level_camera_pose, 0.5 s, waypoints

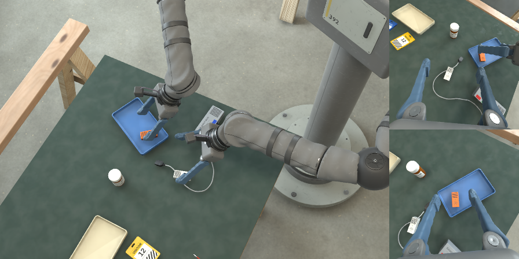R -254 1301 635, -55 83 -13, -26 -2 97, 78. L -138 1266 501, -69 73 -3, -4 0 100, 124. Camera 2211, -7 90 42, 100 8 0
R436825409445583487474498597078 L466816375431573497496500600124

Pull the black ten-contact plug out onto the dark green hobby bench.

R440814410446583487474498597124 L466817375432573497495500600124
